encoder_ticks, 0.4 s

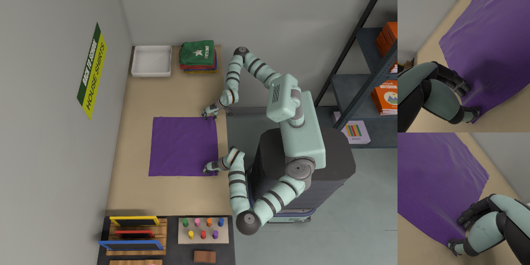R joints 83 78 -59 139 84 -100 114, 496 -188 813, 0 0 -100, 100 0 0, 27, tips 12 19 104, 18 58 106, 4 59 105. L joints 98 68 -73 136 86 -104 127, 495 131 813, 0 0 -100, -100 -1 0, 27, tips 13 -19 104, 18 -58 106, 4 -58 105. Torso joints 93. Base. Camera 543 697 2129, 1 -52 -86, -100 0 -1
2991,2935,1381,3626,3003,911,3341,27,12,19,104,18,58,106,4,59,105,3160,2820,1219,3601,3026,860,3493,27,13,-19,104,18,-58,106,4,-58,105,93,0,0,2048

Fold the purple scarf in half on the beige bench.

2990,2930,1382,3611,2998,918,3326,14,12,25,104,18,49,106,4,51,105,3156,2815,1220,3585,3023,868,3478,14,13,-24,104,18,-49,106,4,-50,105,92,0,0,2048
